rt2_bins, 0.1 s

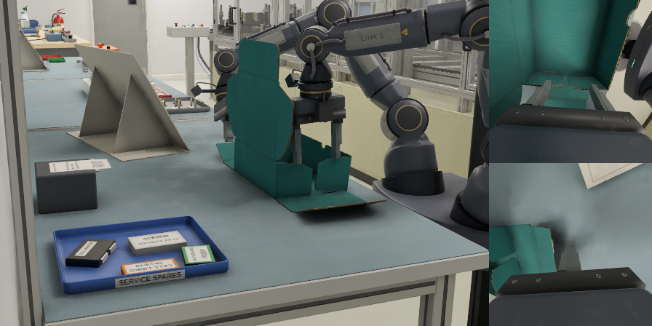R 506 -345 19, 10 36 -93, 1 -93 -36, 0. L 469 86 87, -6 0 -100, -100 -1 6, 77. Base. Camera 1065 1224 397, -35 -90 -25, -93 36 0

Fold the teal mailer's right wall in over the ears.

0 128 128 128 128 128 128 254 128 128 128 128 128 128 74 128 128 128
